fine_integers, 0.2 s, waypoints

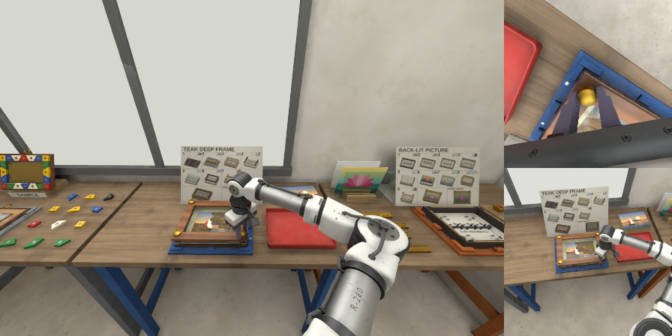R 711 42 71, 1 0 -100, -71 70 0, 26. Base. Camera 261 1 619, 86 1 -51, 1 -100 0
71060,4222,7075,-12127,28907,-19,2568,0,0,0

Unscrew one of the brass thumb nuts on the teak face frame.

70975,4212,7073,-12419,28814,-10,4068,7,-27,-2
